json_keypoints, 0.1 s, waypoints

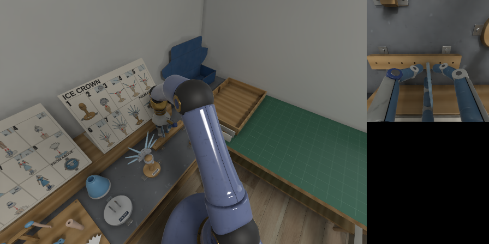R 576 132 66, 0 0 -100, -16 99 0, 24, tips 0 -20 147, 17 10 147, -18 10 147. Base. Camera 18 135 725, 67 -14 -73, -20 -98 0
{"arm": {"points": [576.6, 132.5, 186.1, 579.9, 110.6, 66.1, 572.7, 154.2, 66.1], "thumb": [0.0, -20.0, 146.8], "index": [17.2, 10.3, 147.0], "middle": [-17.6, 10.0, 146.8]}, "base": [0.0, 0.0, 0.000]}

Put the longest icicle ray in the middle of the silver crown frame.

{"arm": {"points": [574.8, 133.0, 178.8, 577.5, 114.3, 58.8, 571.4, 151.5, 58.8], "thumb": [0.0, -18.0, 146.8], "index": [15.2, 8.2, 147.0], "middle": [-15.6, 9.0, 146.8]}}
